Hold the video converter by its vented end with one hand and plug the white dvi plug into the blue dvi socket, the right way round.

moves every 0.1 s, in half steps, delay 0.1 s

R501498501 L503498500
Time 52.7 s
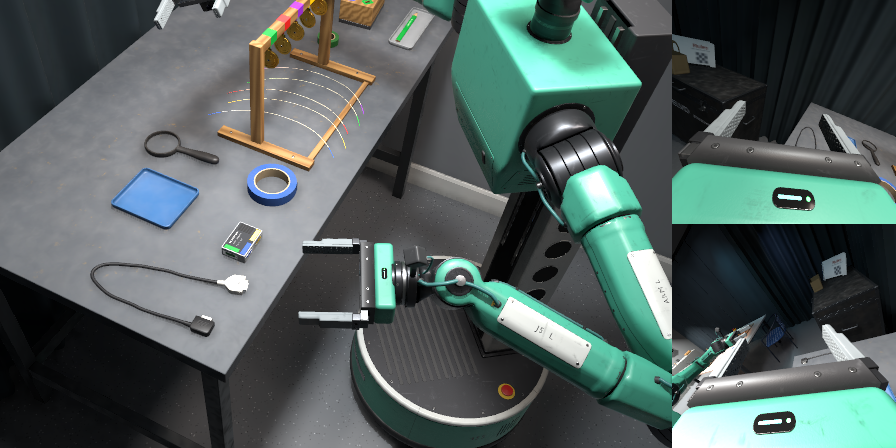C549 R448669515486506401409538515110e517688636 L504694391400507501501494600110e643707354

R503504497503502497500 L502508507503498500500
R501512490507504493500 L504522517506494497500
R499524480514508488500 L501540531512492492500
R499536472519510482500 L498560544522492488500e460504493
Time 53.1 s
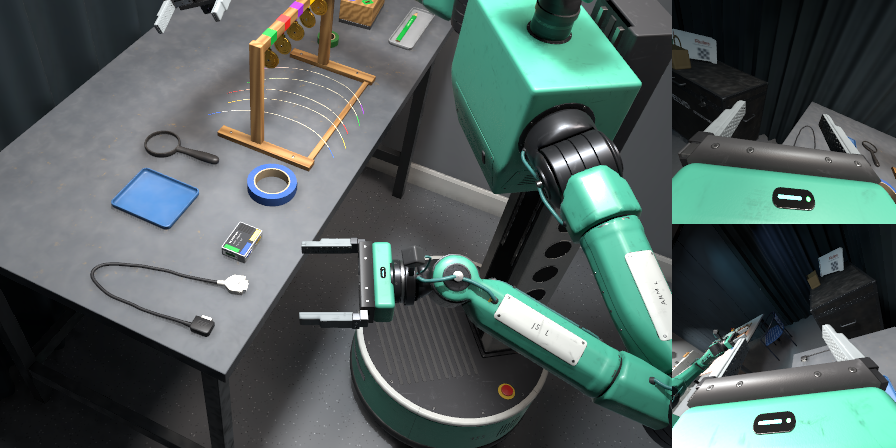C549 R448670514485509402410540517110e517687636 L504697392400508500499492600110e642708354

R499542469522512479500 L494558548525492485500e453506489
R497542470522512482500 L489544544523494483500e446518494
R500538473522512482500 L485532543522498482500e441542503
R500540473520512481500 L481530550522496479500e422588521
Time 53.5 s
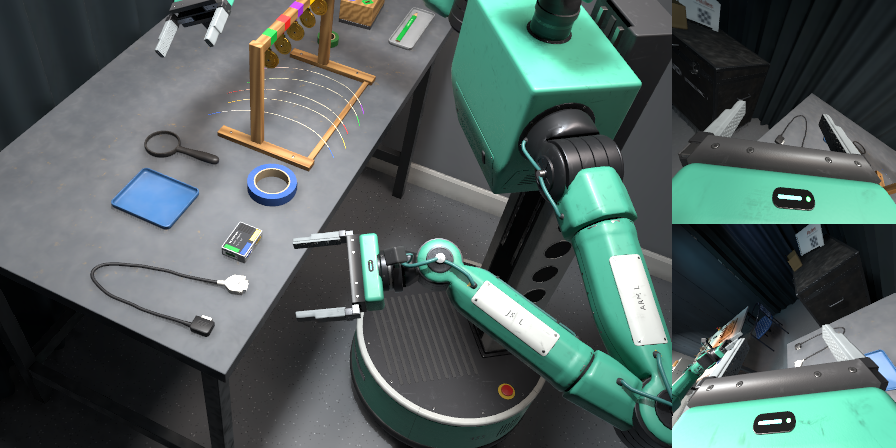C549 R447680506479528406419549533110e515676633 L501709404402521497491474596110e633710353

R499542475520512481500 L476528559519494476500e394608536
R497546473523514481500 L471532571514490475500
R500548473525514479500 L470538578510484474500
R501532482518510484500 L481526559506486481500e392542542
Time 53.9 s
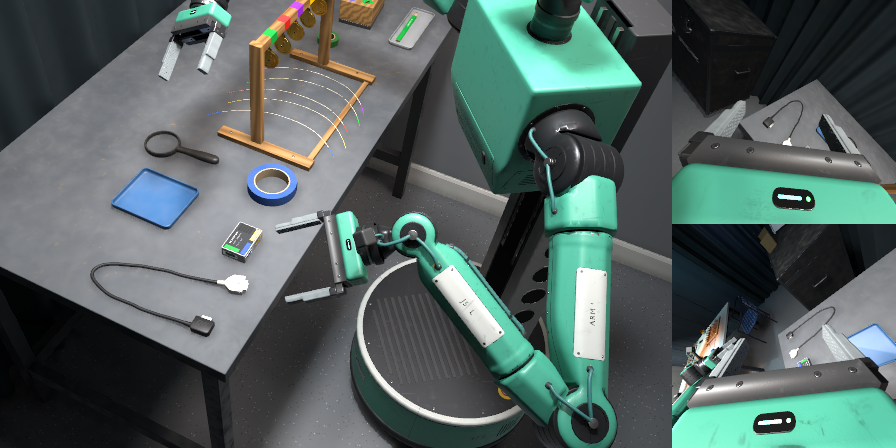C549 R446690500476547415431554549110e512665626 L495717418408538494480464591110e611731360

R503512494 L494508527e455478496
Le493440469
Le501434466
Le500436470
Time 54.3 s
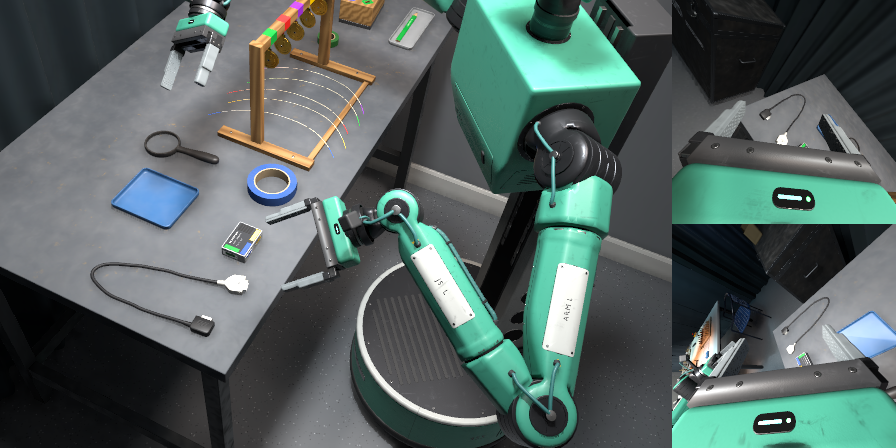C549 R446694498476553418436555554110e511659621 L493719424410544491473464589110e597730362

R499500501 Le499440475
Le498442479
Le498446482
R504498501 Le495448485
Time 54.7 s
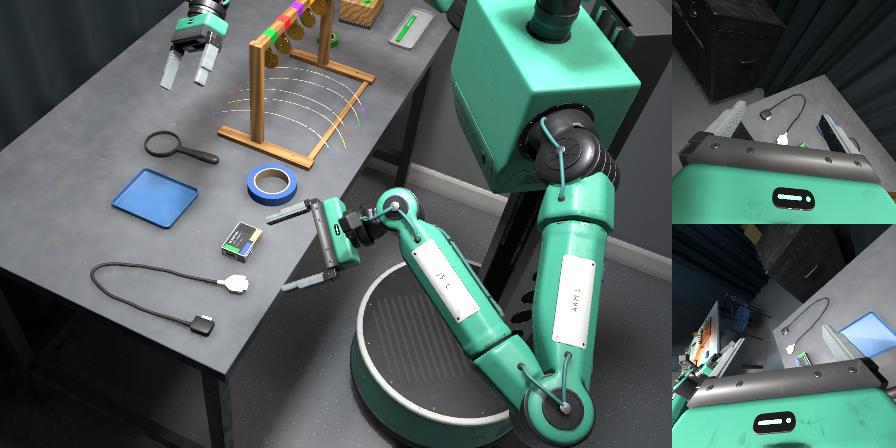C549 R446694498476553418436555554110e510659621 L493719424410544491474464590110e597717356

L503498500e495452487
Le495454490
Le495458493
Le494460495
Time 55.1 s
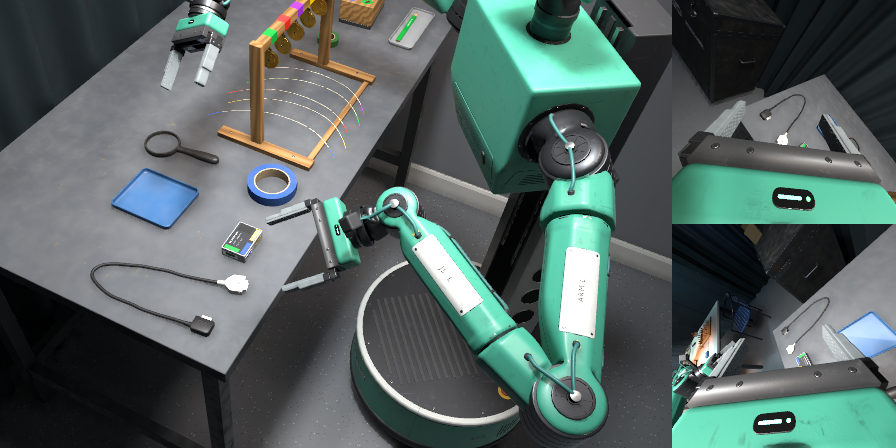C549 R446694498476553418436555554110e510659621 L493719423410544491474464590110e597706353

L503498503501500501500e494460495
Le493458496
Le493456496
Le493464499
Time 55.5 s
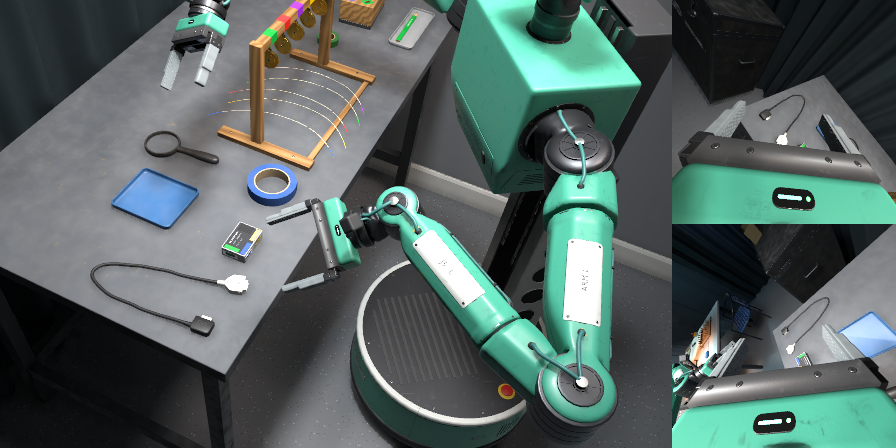C549 R446694498476553418436555554110e510659621 L493719424410543491474464589110e596697351

L501498501e492466500
Le492464500
Re498502496 Le490462502
Le487458502
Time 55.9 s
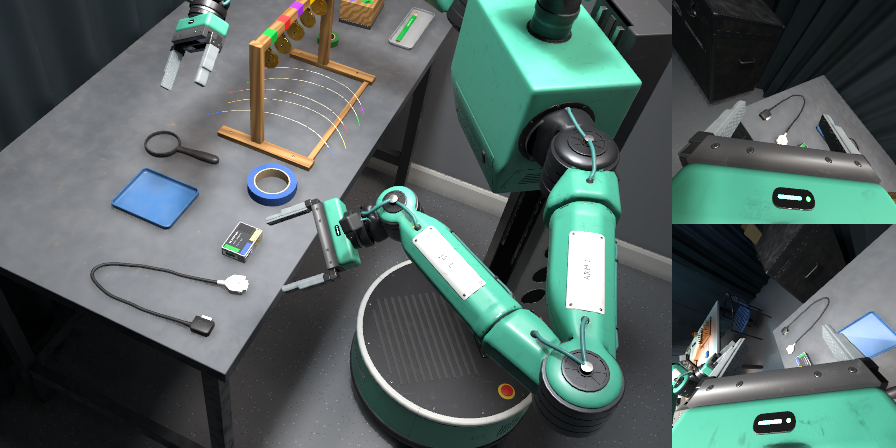C549 R446694498476553418436555554110e510659621 L493719423410543491474464590110e595689351

Re497504494 L503498503501500499500e489460503
Le486448506
Le490454505
Le489458506
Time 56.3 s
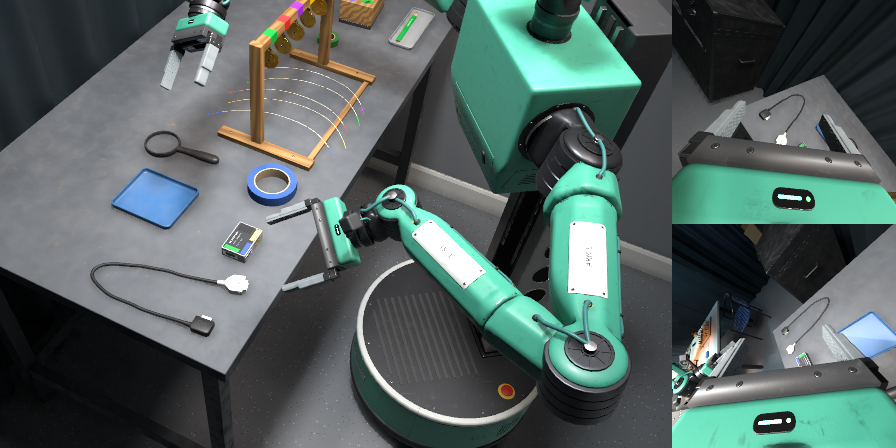C549 R446693498476553418436555554110e511658621 L493719423410544491474464589110e594679351

L500498503e486458509
Le485454511
R503504497503502497460 L499504510501496499466e470454516
R501520487512506490460 L491522540502488489500e408452538
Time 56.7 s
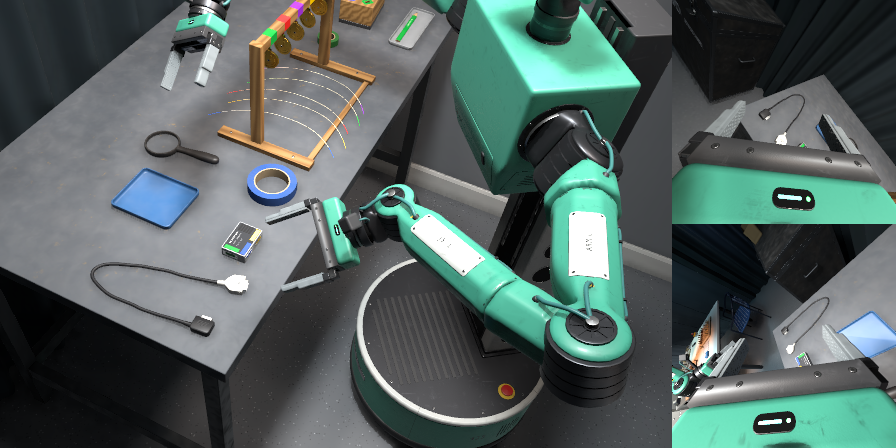C549 R446694498476553419436555554110e511659621 L493719423411544491473464589110e592670353

R500542479520512481460 L482544567502480480500e354462568
R497552473523514478473 L475554580502474477500
R499554475526514478500 L478556580502472477500
R503550476526514478500 L484556580500472476500
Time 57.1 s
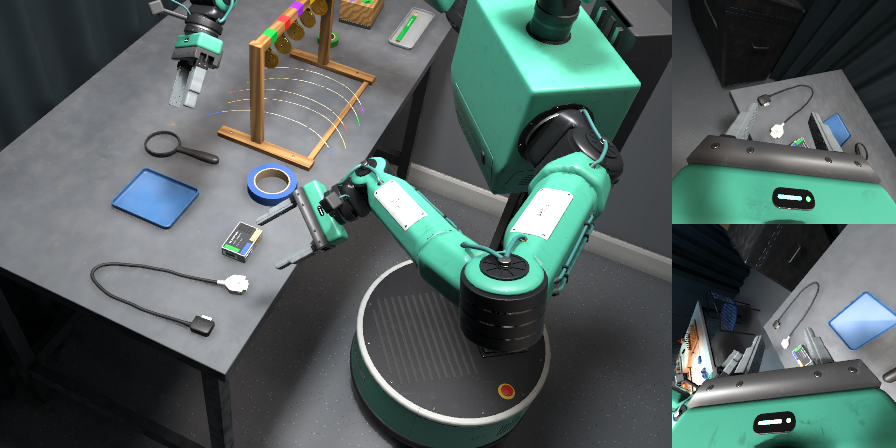C549 R445703493479567429449554567059e508652612 L489729437420556478455467583076e566662365

R506548476526514478500 L488556578499474477500
R505550477526514478500 L488558578500474479500
R503550476526516478500 L487560580500472479500
R503552476526516478500 L488560578500472479500e422534610
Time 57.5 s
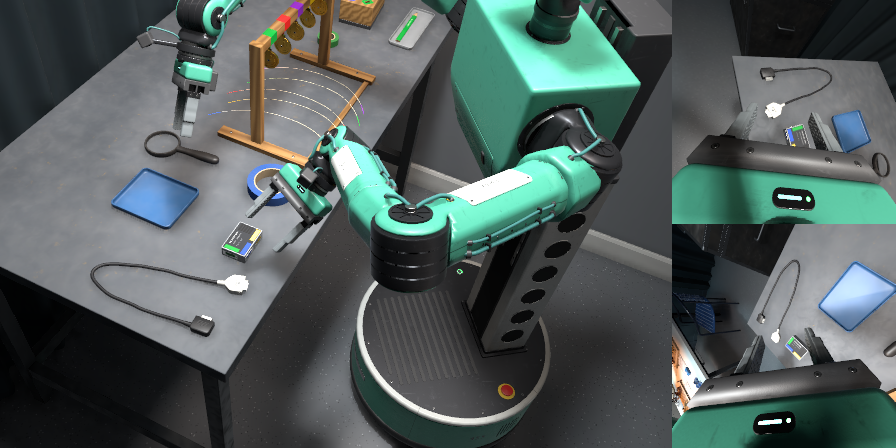C549 R446715488485583446466547582059e504647596 L485742455437568463433477571076e540666388

R503552479525514479500 L491560575500472479500e434528611
R505550480523514478500 L491560575499472480500
R506548478523514478500 L491560575499474480500
R503546479525512479500 L493556570499476480500
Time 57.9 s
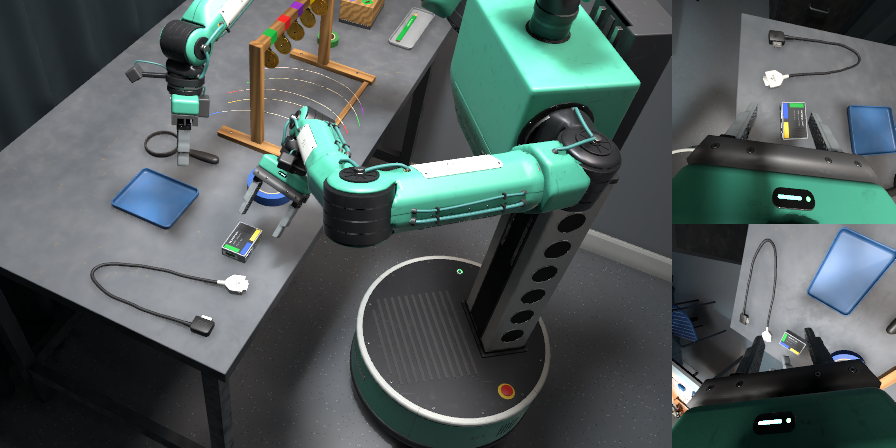C549 R446726483496593463483536592059e500648578 L483756472458576451417490555076e525675412

R503540481522510482500 L494548560499478483500
R506528487515508487500 L496534545499484489500
R505516494510506492500 L500522530500490494500
R504506498 L501510514
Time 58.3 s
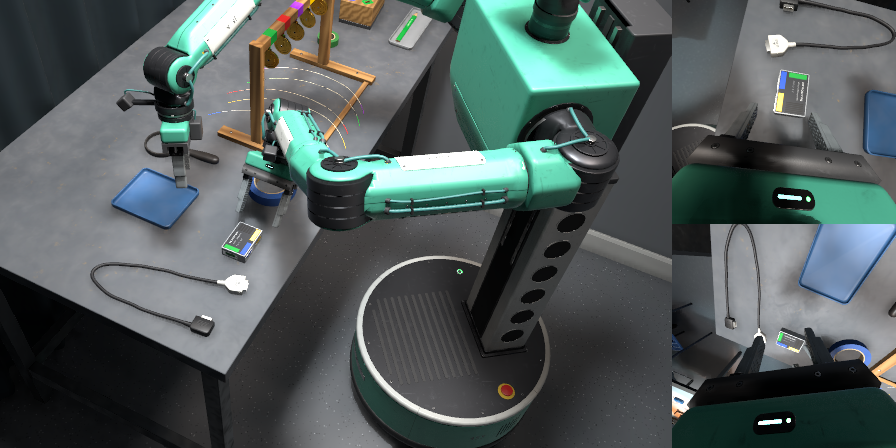C549 R446735479506597476494524597059e498654564 L481766484475579445409500542076e519686429

L502500504500498500500
R501498499
hold
hold
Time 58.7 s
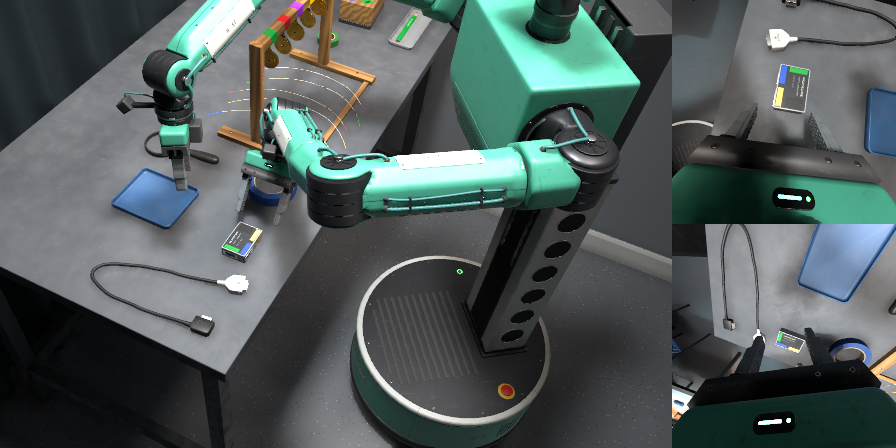C549 R446735479507597477495523597059e498655562 L481767485476580444408500540076e519688432

hold
R504496501 L503498497
L503496497
hold
R503498500 L503498500
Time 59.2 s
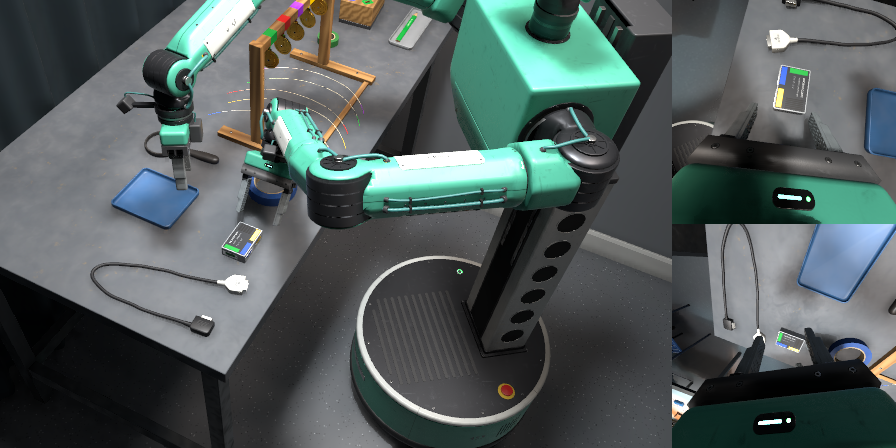C549 R446735479506597477495523597059e498654562 L481766485476580444408500540076e519687431

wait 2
L499502499
L491512498
L488520495501502501500
L488526489
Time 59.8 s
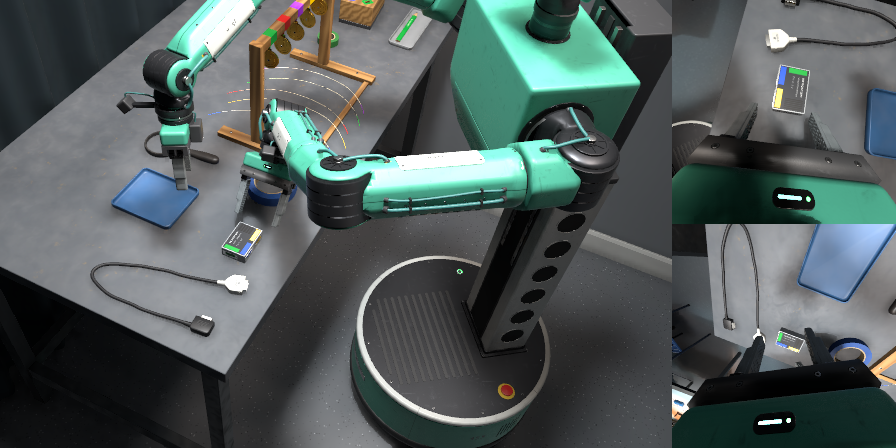C549 R446735479506597477495523597059e498654562 L480768484476580444408500540076e519688432

L488526486
L492522488
L495516490500502500500
L498510493
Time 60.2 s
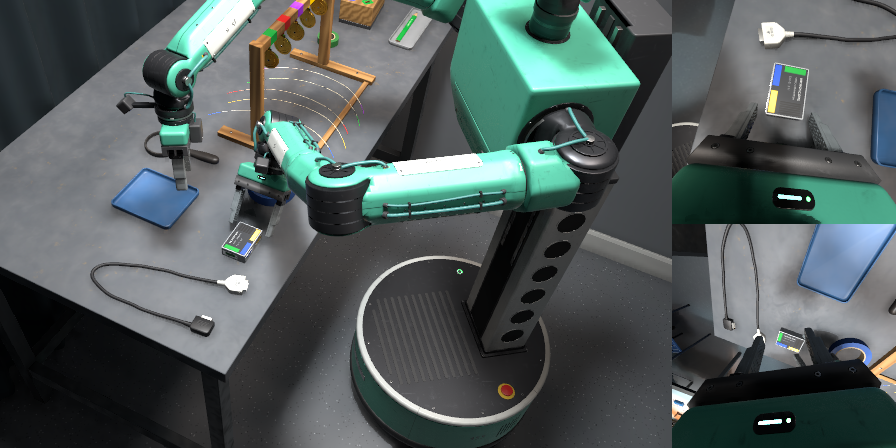C549 R446735479507597477495523597059e498654562 L477774482475580445409500541076e519691431

L500506494
Le499498504
hold
L503496503500500500460
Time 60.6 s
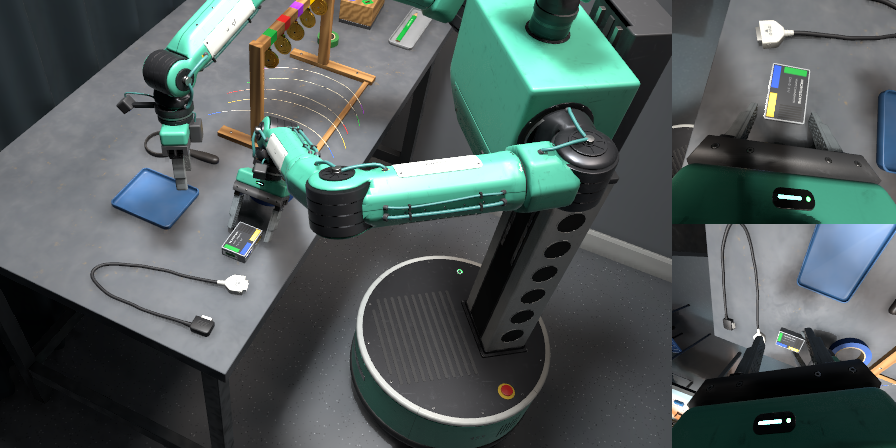C549 R446735479506597477495523597059e498654562 L477776481475580445409500541076e519692431

L503498500500500500460
L503498500500500500460
L503498500500500500490
L503498500500500500490
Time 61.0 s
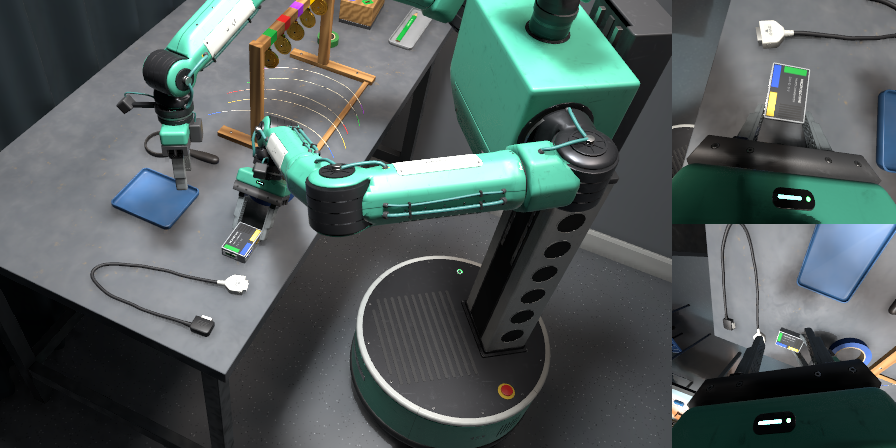C549 R446735479506597477495523597059e498654562 L477775481475580445409500541056e519691431

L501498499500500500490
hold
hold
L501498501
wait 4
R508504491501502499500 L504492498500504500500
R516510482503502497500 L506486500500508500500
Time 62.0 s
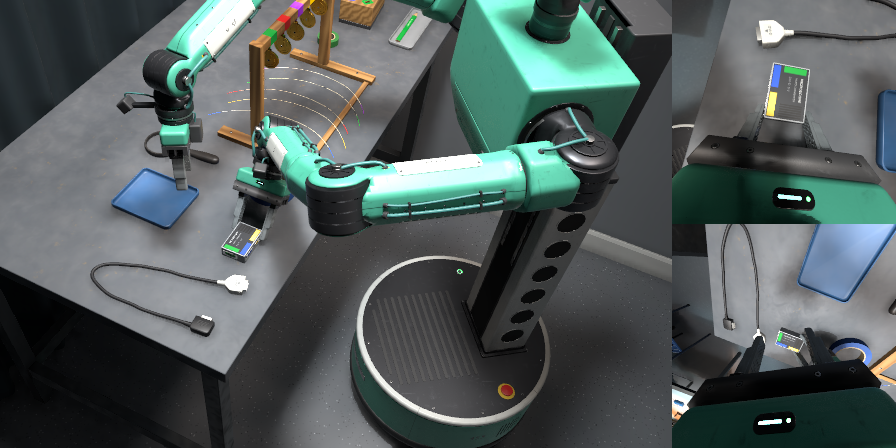C549 R446735479507597477495523597059e498654562 L477775481475580445409500542056e519692431

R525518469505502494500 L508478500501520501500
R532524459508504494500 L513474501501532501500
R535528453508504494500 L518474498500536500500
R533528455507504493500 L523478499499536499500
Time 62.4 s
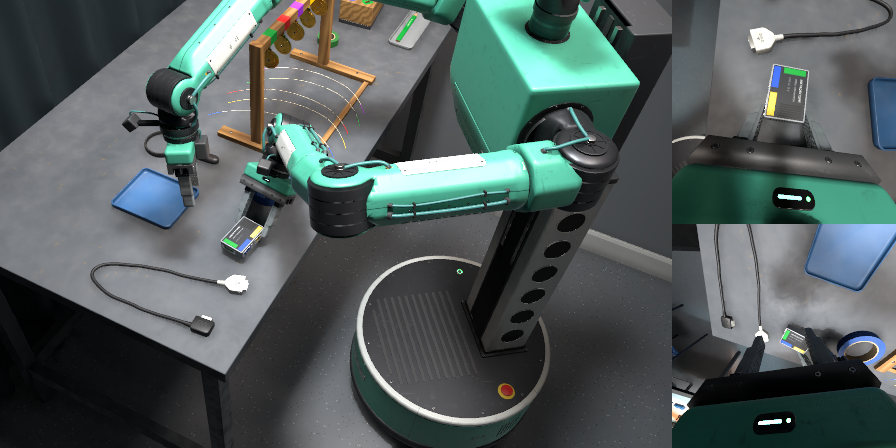C549 R452740472510598482498518598059e498657555 L479771481465580451418500558056e520687427

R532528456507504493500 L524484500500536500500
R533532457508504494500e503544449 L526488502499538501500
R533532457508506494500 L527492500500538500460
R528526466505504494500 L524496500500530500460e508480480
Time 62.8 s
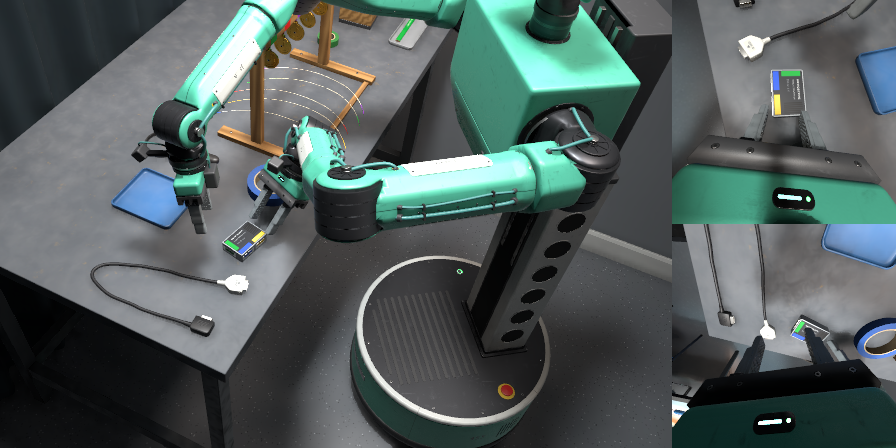C549 R458747462515598487502513599059e499663544 L484768481452580462438500578044e522682420

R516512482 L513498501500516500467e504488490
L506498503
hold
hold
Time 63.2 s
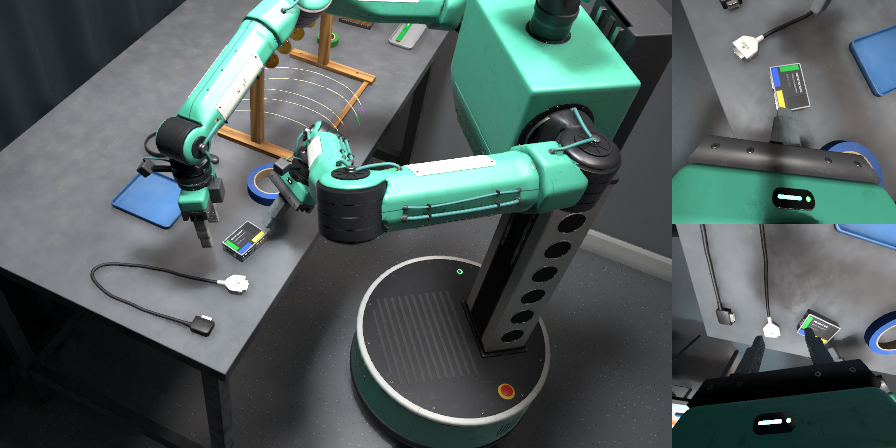C549 R461750458517598489504511599059e500667539 L486768481449580468447500585000e523679417

hold
L501490501500492500540
L500484506500484500540
L492490512500478500540
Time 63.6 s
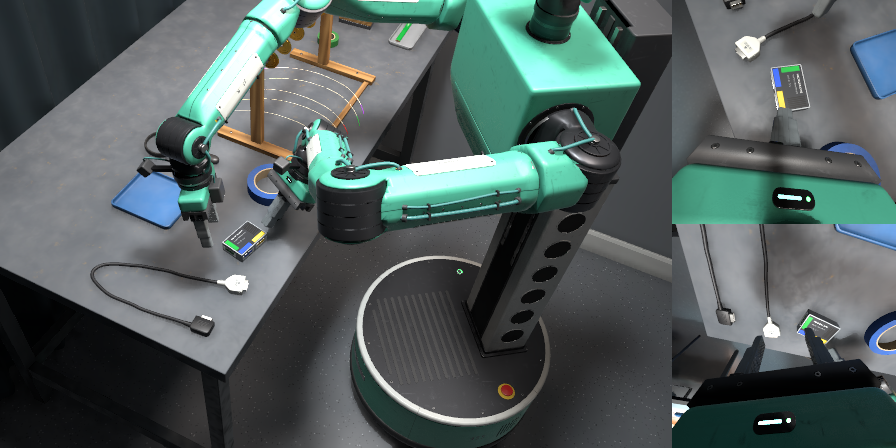C549 R461750458517598489503511599059e500667539 L486767481451580466443500582009e523679417

L487502515500474500540
L485514511500470500536
L486522503500472500500
L487526496500476500500
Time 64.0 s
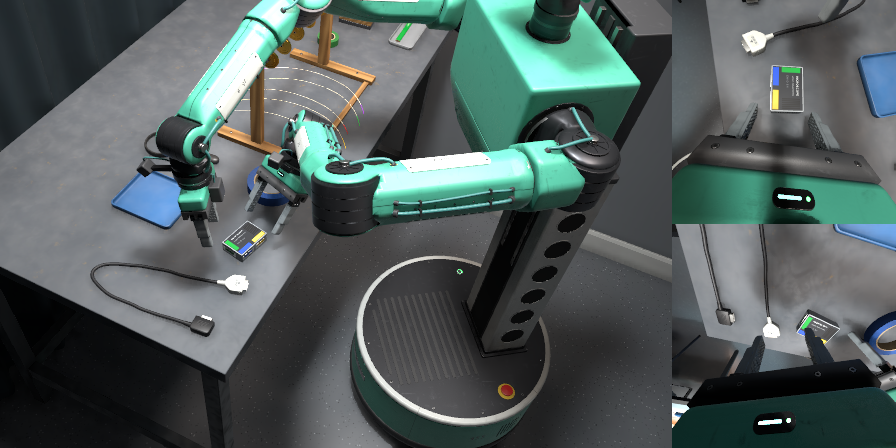C549 R461750458517598489503511599059e500667539 L483768483459580457428500569076e521682423

L488524492500482500500
L490522491
L492518490
L495512493
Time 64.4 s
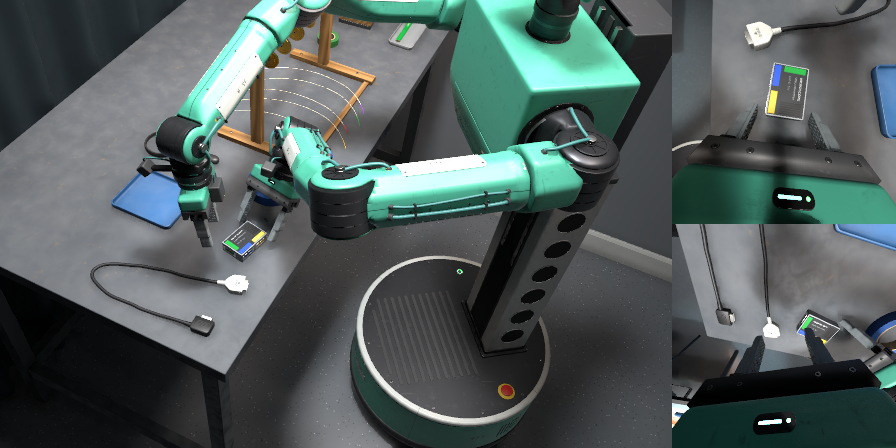C549 R461750458517598489503511599059e500667539 L480774482464580453421500561076e520688426

L498506496
L500502497
hold
hold
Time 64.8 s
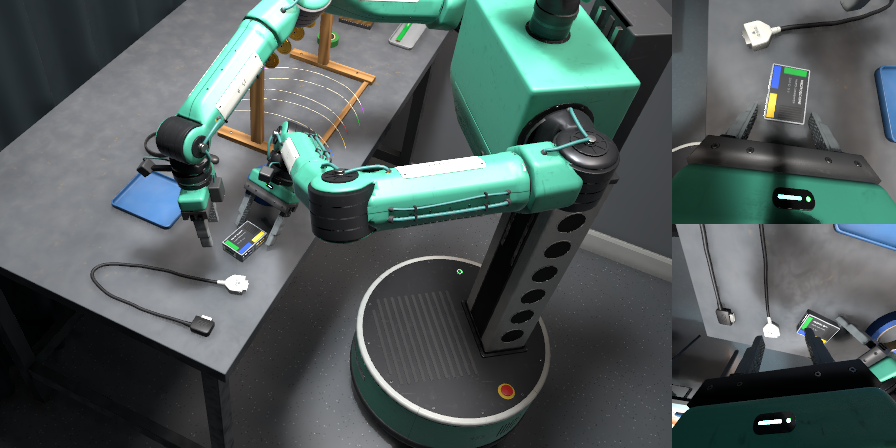C549 R461750458517598489503511599059e500667539 L479775480463580453421500561076e520689425

L501498501500500500460
L501498501500500500460
L503498503500500500460
L503498503500500500490
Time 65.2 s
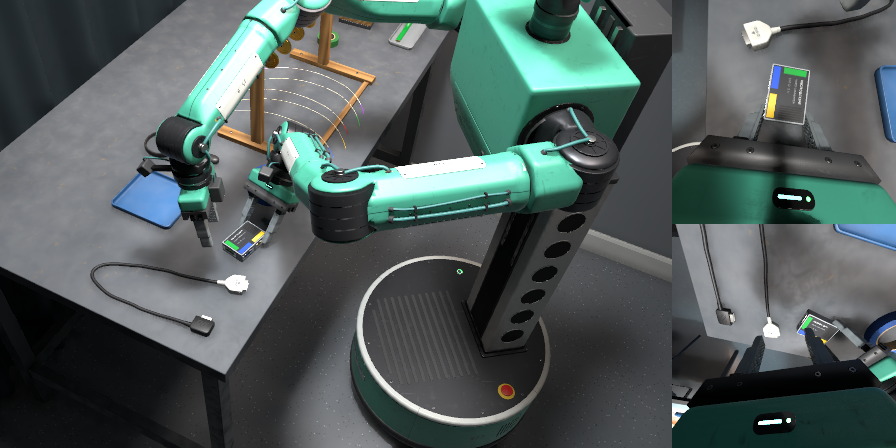C549 R461750458517598489503511599059e500667539 L479775480464580453421500561056e520689425

L503498500500500500490
L503498500500500500490
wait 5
L501498501
hold
hold
R506502497 L503494503500502500500
R508504494501500499500 L504488504500508500500
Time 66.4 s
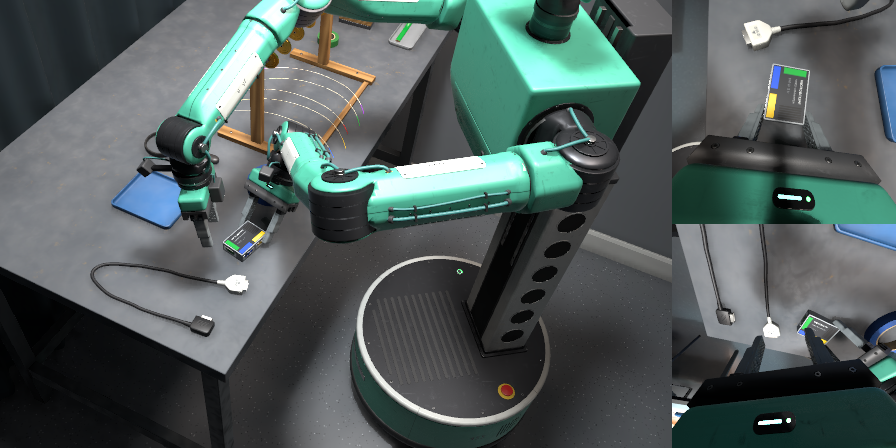C549 R461750458517598489504511599059e500667539 L479775481464580453421500561056e520689425

R512508490503502497500 L507482501499518501500
R516512485503502497500 L510478501499526501500
R518516484503502497500 L516476501500532500500e507466474
R515514484504502498500e506530476 L518480501500534500500
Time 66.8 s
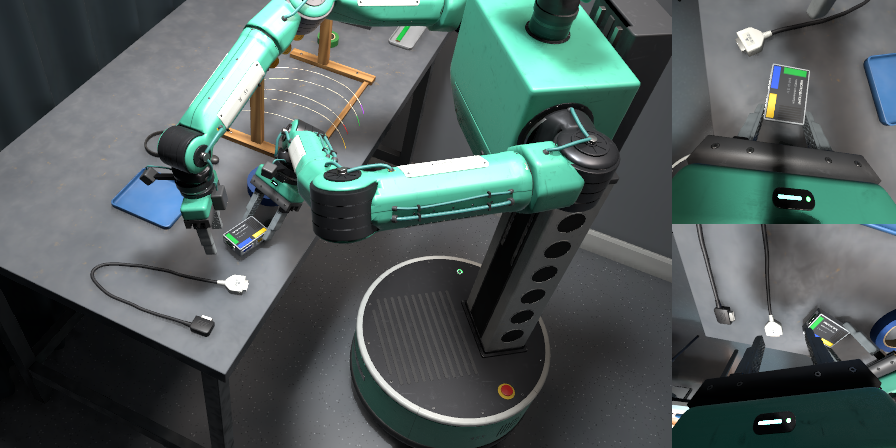C549 R463752455519598490505509599059e501669536 L481772481456580459431500573056e521685423

R515514484504502498500e505536477 L518484501500532500500
R516516485503502497500e503538481 L521488500500532500500
R516516485503502497500e507530477 L524492500500532500500
R515516487503502497500 L526496502500532500500
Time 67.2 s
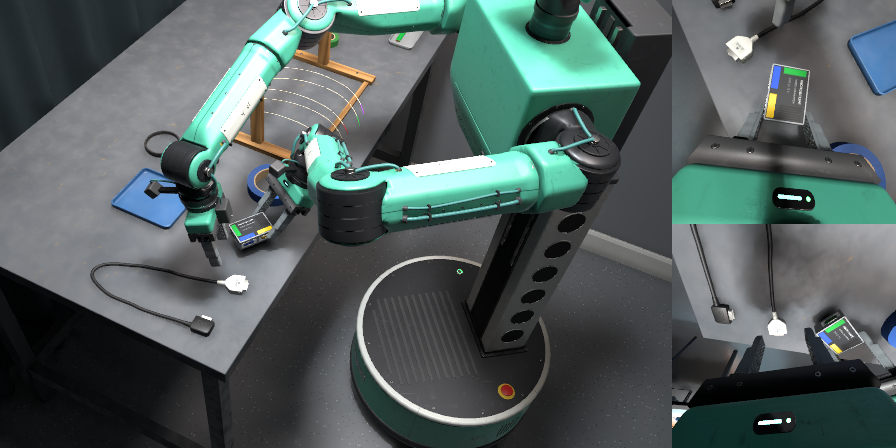C549 R466756452521597492506506600059e502674532 L485769481448580471452500588056e523679416

R515516487503502497500 L523496502499532501500
R515516487503502497500e509534478 L523498502499532501500
R516518488503502497500e508538480 L526502502500532500500
R515520489504502496500e512538478 L524506503500532500500
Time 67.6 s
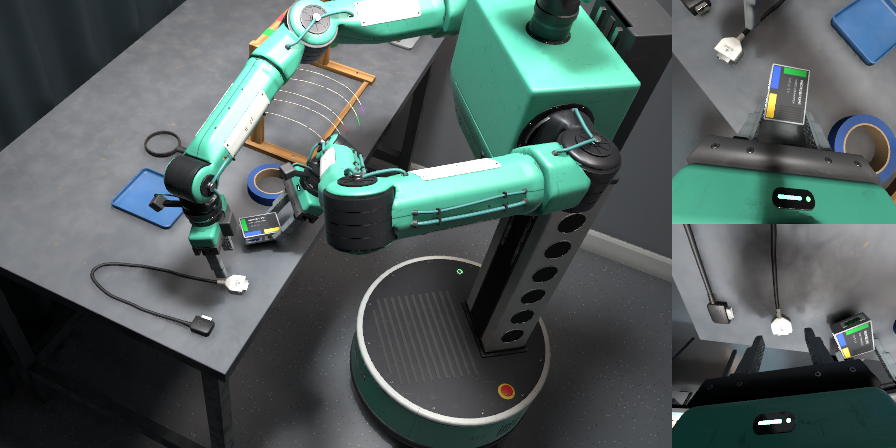C549 R469760448524597494508504600059e503679528 L490769481442580485475500597056e525676411

R514518491504502498500e512530475 L519508503500528500500
R513516495503502497500 L514510502500524500500
R508512500501502499500 L510508501500516500500
R506506500 L506504503
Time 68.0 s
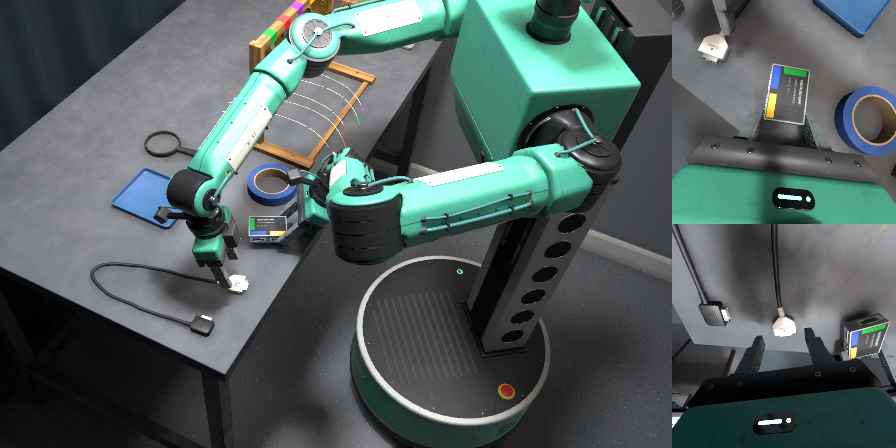C549 R471765446526596497510501600059e505684524 L494772481440580497495500600056e528676406

R504502501500500500500
hold
R503498503 L501498501
hold
hold
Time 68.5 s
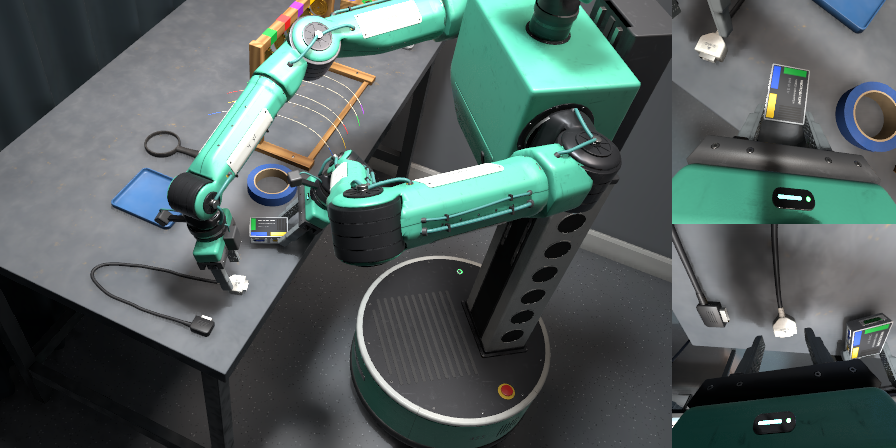C549 R472765446526596497510501600059e505685524 L494772481440580497496500600056e528676405

hold
hold
R503496506
hold
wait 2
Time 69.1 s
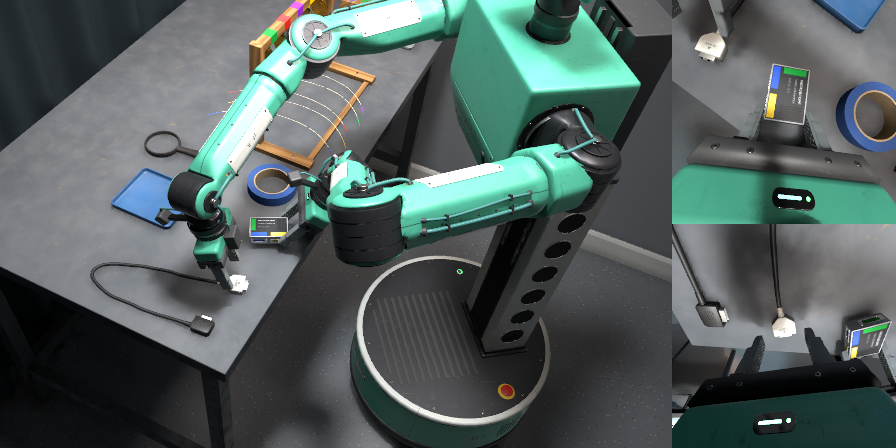C549 R472765446526596497510501600059e505685524 L494772481440580497496500600056e528676405

R506514503
R509528502
R511534502
R513534501
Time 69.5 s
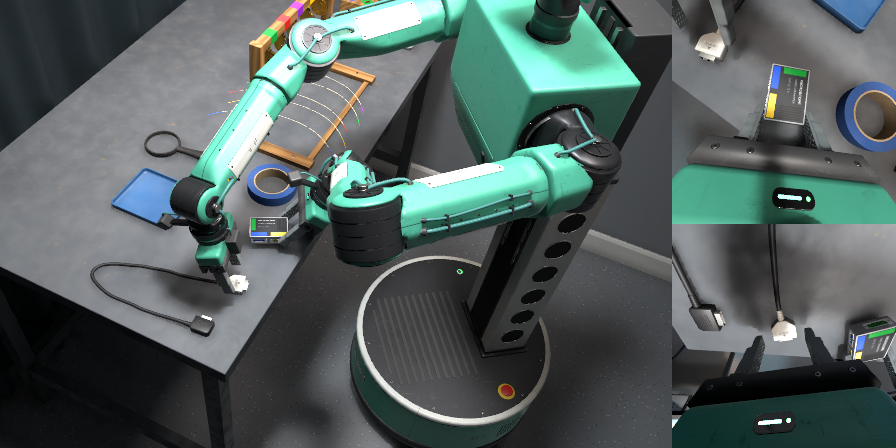C549 R473769446526596497510501600059e505687524 L494772481440580497496500600056e528676405

R511526502
R509516502
hold
R503500503
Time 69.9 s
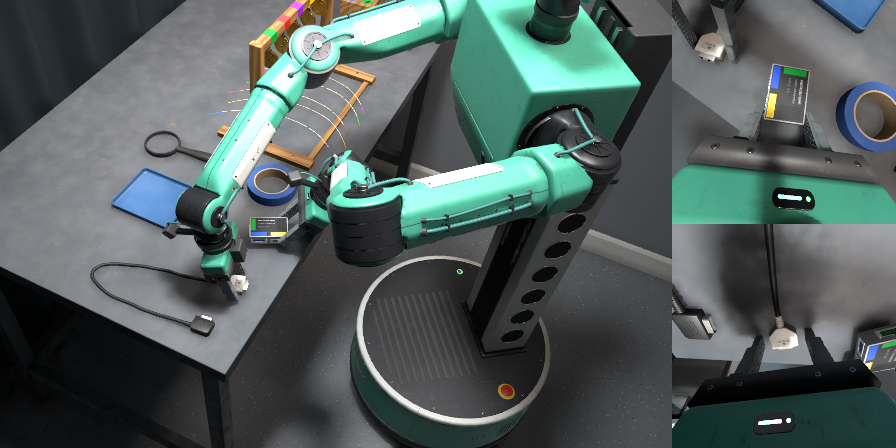C549 R474775446526596497510501600059e505690523 L494772481440580497496500600056e528676405

R501498501500500500460
R501498501500500500460
R503498503500500500460
R502498504500500500490
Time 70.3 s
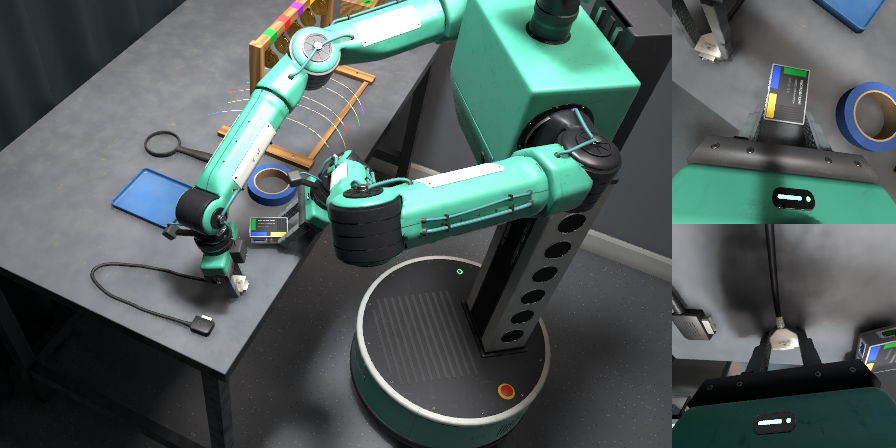C549 R474775446526596497510501600039e506691523 L494772481440580497496500600056e528676405

R502498504500500500490
R503498503500500500490
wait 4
R502492504500498500500 L499498499500504503500
R499486507500494500500 L494500495500510503500
R494480513500484500500 L491500489500520500500
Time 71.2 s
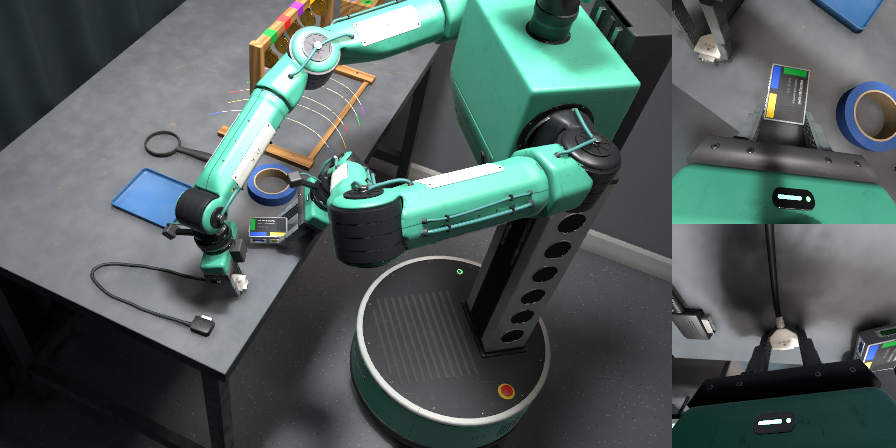C549 R474774446526596497509500600039e506691523 L494773481440580499498500600056e528676404

R491478519499474501500 L485500487500528500500e523496456
R487480523499470501500 L484500485500534500500e531510445
R484484526500472500500 L487502485500536500500e530506452
R483488528500472500500 L487502485500534500500e529504456
